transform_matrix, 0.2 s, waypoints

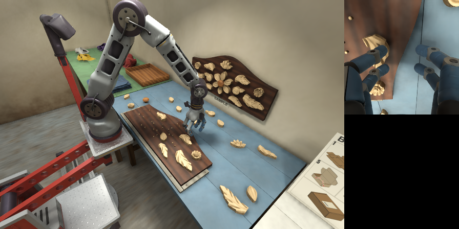R 685 -295 74, 1 0 -100, 100 -3 1, 45, tips 19 -30 146, 18 31 147, -18 30 147, -18 -31 147. Base. Camera 203 -753 669, 47 64 -60, 81 -58 1
matrix: 0.026 1.000 0.007 0.685 1.000 -0.026 -0.002 -0.295 -0.002 0.008 -1.000 0.074; gripper: 0.045; thumb: 0.019 -0.030 0.146; index: 0.018 0.031 0.147; middle: -0.018 0.030 0.147; ring: -0.018 -0.031 0.147
base: 0.000 0.000 0.000

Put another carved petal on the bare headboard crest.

matrix: 0.130 0.992 0.007 0.750 0.992 -0.130 -0.003 -0.302 -0.002 0.007 -1.000 0.073; index: 0.018 0.030 0.147; middle: -0.018 0.031 0.147
